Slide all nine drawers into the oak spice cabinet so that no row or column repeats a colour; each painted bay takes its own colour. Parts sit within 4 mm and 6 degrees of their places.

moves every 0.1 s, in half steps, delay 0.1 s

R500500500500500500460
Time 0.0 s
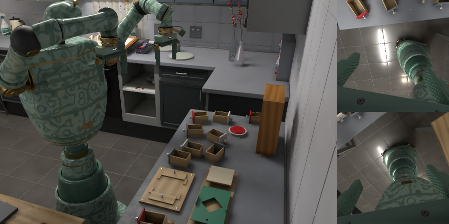C527 R448602522501600501437501422110e393554475 L499607586501600500437501422110e466552651

R502514483497498497460 L507512515495500494500
R507538455495494494460 L521534537487500485500
R511552441492492491474 L527548551483500480500
R512554440492492491500 L528550549482500479500
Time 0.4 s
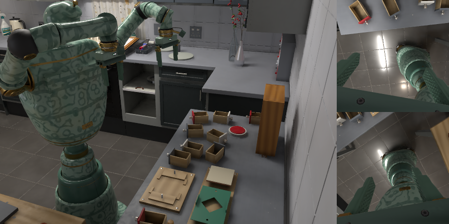C527 R449609514505600498440501420044e391557470 L502613593510599492437500422110e466564662

R513554437492490491500 L528548547482500479500e481598571
R513560429493490488500 L527546545485502479500e458564559
R513566422491490486500 L523542543486502480500
R513570419491490486500 L514526530490500488500
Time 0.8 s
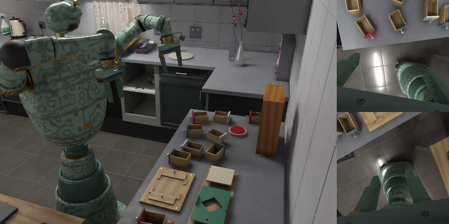C527 R452622499513599493445501416044e387564460 L509623603524595480437500423110e459579676

R516570419491488486500 L506510513
R519570419491488486500
R517570418491488486500 L500500500502500499500
R516570419490488485500
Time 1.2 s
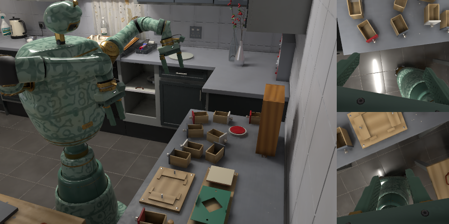C527 R456637482523597488453501412044e381574452 L510624604526594478437500422110e457580677

R517568421492490484500
R517568421493490485500
R517570418493490485500
R517570418494488484500
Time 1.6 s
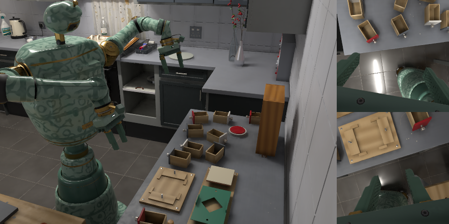C527 R459653465535593485460500408044e376585445 L509624604527594478437500422110e456580677

R517568421494488484500
R517570421494490484500
R520570421493490482500 L498500501
R520568421493490482500
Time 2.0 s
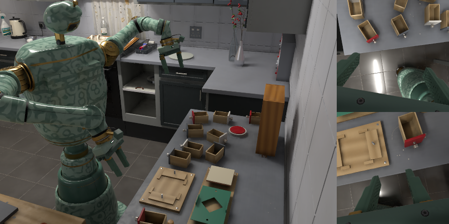C527 R463668448546587485468500405044e371597441 L509624604527594478437500422110e456580677

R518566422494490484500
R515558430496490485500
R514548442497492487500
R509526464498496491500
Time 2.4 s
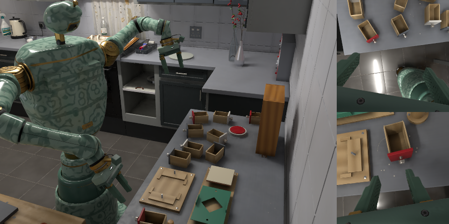C527 R466681433556582486475500403044e369608441 L509624604527594478437500422110e456580677

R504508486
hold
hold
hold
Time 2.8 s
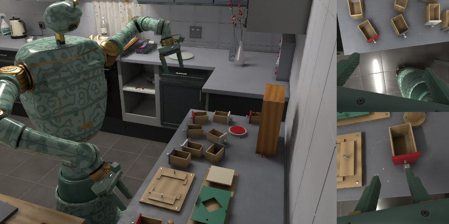C527 R467682431557581486476500403044e369609441 L509624604527594478437500422110e456580677

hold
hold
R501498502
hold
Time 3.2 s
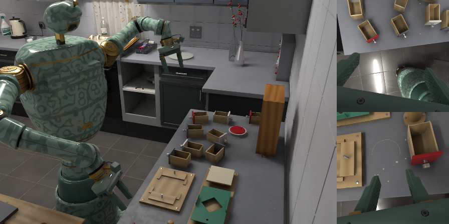C527 R467682431557581486476500403044e369609441 L509624604527594478437500422110e456580677

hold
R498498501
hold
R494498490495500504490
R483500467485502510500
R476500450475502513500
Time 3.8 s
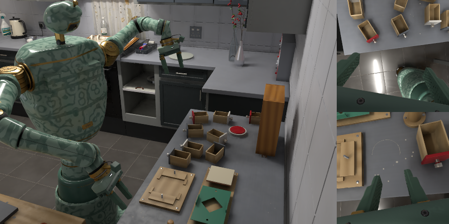C527 R466682430555582483476497403034e369608441 L509624604527594478437500422110e456580677

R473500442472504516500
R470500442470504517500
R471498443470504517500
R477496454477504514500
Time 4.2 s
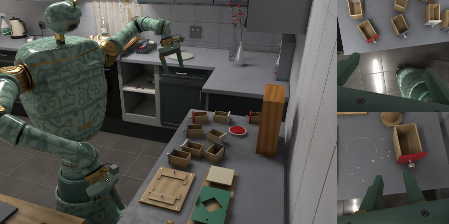C527 R460682418545582465475474407034e371604441 L509624604527594478437500422110e456580677

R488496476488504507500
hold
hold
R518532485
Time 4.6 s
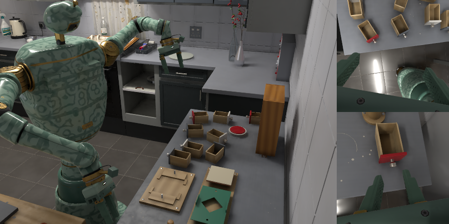C527 R458682413540581458475466410034e372604442 L509624604527594478437500422110e456580677

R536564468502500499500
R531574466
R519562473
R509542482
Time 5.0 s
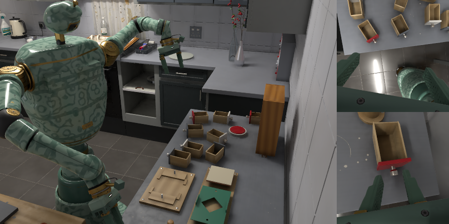C527 R463694407540582458475466409034e381615446 L510624604527594478437500422110e456580677

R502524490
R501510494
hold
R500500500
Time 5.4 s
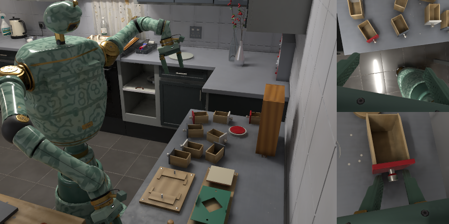C527 R464699405541581458475466409034e382618448 L509624604527594478437500422110e456580677

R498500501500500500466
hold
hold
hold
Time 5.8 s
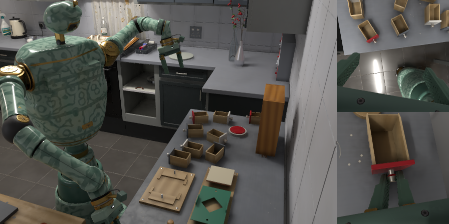C527 R464699405541581458475466409014e382618448 L509624604527594478437500422110e456580677

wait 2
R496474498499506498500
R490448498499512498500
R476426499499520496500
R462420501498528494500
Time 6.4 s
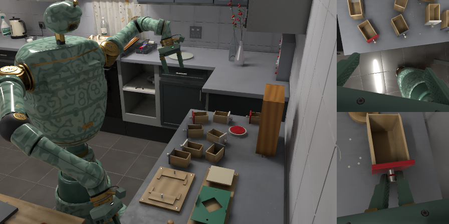C527 R463692405539581456469466411014e379611445 L509624604527594478437500422110e456580677

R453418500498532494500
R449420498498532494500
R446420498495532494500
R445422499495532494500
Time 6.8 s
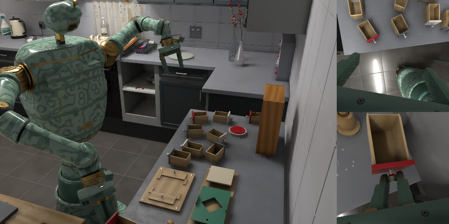C527 R453675405532578446448466421014e370599441 L509624604527594478437500422110e456580677

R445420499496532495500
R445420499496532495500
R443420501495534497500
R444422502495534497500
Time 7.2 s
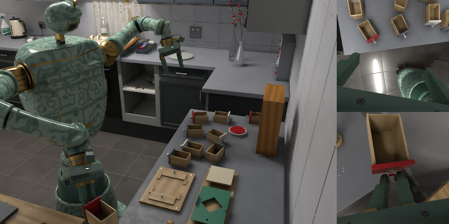C527 R441658405521575437430467436014e362588440 L509624604527594478437500422110e456580677

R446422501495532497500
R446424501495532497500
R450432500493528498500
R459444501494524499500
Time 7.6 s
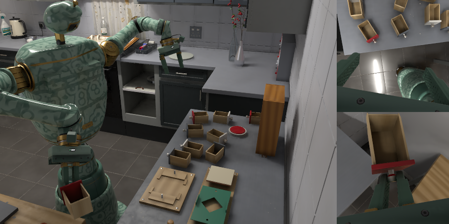C527 R430642405509572431417467455014e356579442 L509624604527594478437500422110e456580677

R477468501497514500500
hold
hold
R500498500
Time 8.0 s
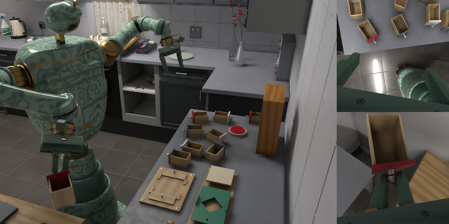C527 R426637405503570429413466463014e355577442 L509624604527594478437500422110e456580677

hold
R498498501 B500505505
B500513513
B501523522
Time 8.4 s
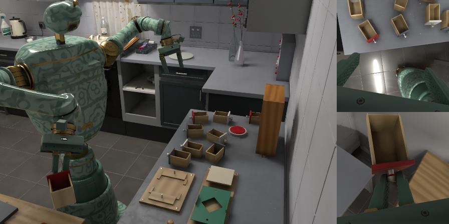C527 R428637406504571429414467462014e359577444 L509624606527594479438500422110e456580680

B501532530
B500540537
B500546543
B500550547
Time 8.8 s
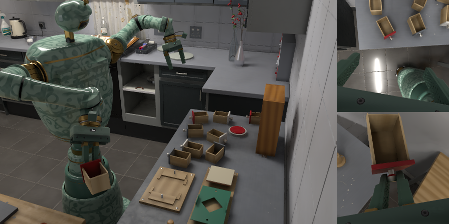C527 R453637424510571430418466454014e382577455 L515624630529594481445500416110e454580701

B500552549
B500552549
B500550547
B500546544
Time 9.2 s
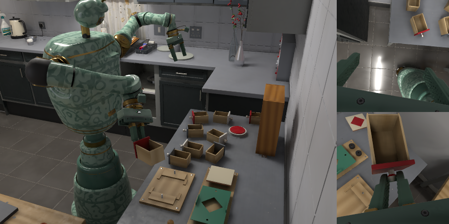C527 R487637454520570432425466443014e412577475 L518624668531594485458500409110e448580728

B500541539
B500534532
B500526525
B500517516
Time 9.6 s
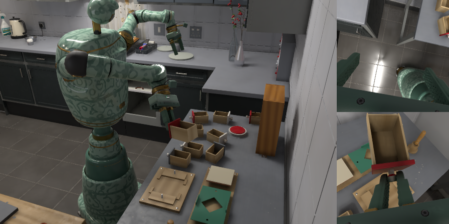C527 R509636480527570434432466435014e431577491 L517625696533594489468500405110e441580746

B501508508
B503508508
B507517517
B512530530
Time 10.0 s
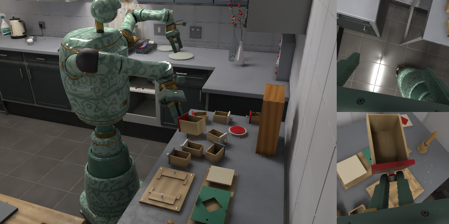C527 R515637487530571436434467433014e438577496 L516624703533594490471500404110e439580752

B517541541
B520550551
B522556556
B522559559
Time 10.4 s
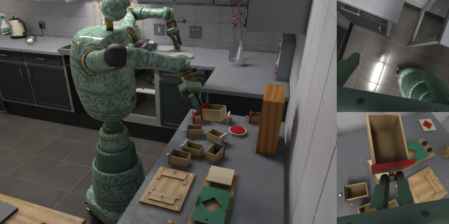C527 R544637519538571440443466425014e468577520 L517624733534594495484500401110e434580773

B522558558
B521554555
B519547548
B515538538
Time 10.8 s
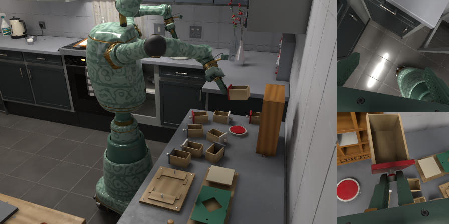C527 R574636565547570447457466417014e498577551 L512625772534594500501500400110e423580796

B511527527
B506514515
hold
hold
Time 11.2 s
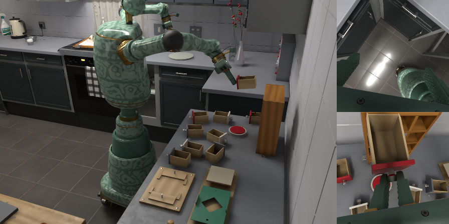C527 R584636585551570450462466414014e507577563 L508625787534594502507499400110e419580803

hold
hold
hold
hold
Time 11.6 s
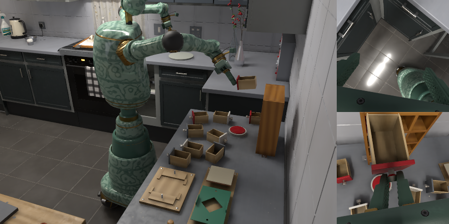C527 R583637584551570450462466414014e507577562 L508624786534594502507500400110e419580802

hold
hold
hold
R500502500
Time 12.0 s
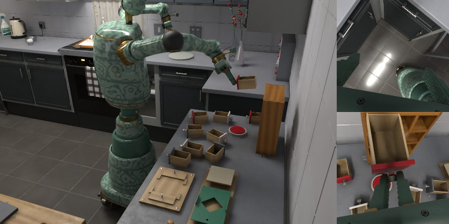C527 R583637584551570450462466414014e507577562 L508624786534594503507500400110e419580802

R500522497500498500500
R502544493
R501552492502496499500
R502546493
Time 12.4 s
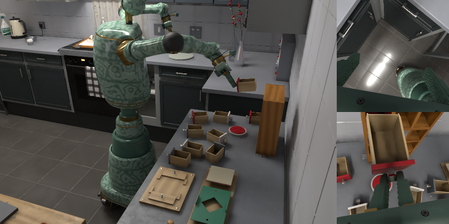C527 R584643583551570451463466413014e507581561 L508624786534594502507500400110e419580802

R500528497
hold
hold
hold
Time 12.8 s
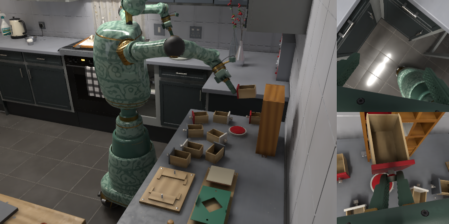C527 R584648582552571452464467413014e508583561 L508624786534594502507500400110e419580802

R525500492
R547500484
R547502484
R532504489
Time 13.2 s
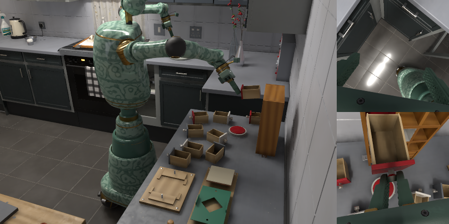C527 R591648580552571452464467413014e510584563 L508624786534594503507500400110e419580802

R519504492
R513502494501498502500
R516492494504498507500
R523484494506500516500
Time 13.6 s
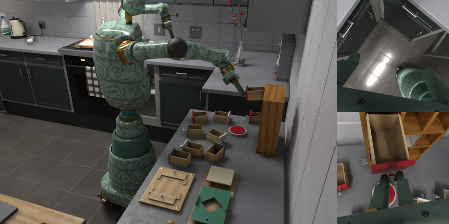C527 R595649578550572453465467412014e512585565 L508624786534594503507500400110e419580802

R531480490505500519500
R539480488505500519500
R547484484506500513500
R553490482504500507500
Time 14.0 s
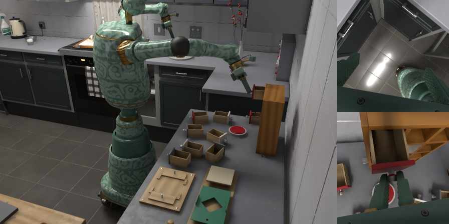C527 R603645575540581456469467411014e516586572 L508624786534594503507500400110e419580802

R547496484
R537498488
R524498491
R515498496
